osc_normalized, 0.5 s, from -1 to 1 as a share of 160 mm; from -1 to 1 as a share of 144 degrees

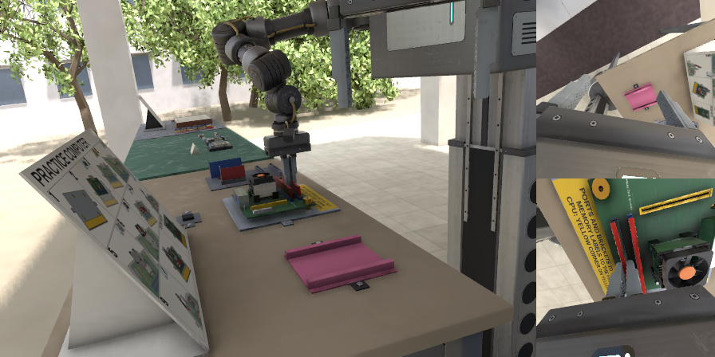R 364 -222 56, 0 0 -100, 99 -14 0, 5. L 510 370 303, 0 0 -100, 69 -73 0, 110. Base. Camera 779 663 334, -36 -90 -26, -91 40 -11

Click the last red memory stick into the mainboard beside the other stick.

[-0.002, -0.001, -0.052, 0.000, 0.000, 0.000, 1.00, 0.000, 0.000, 0.000, 0.000, 0.000, 0.000, -1.00, 0.000, 0.000, 0.000]
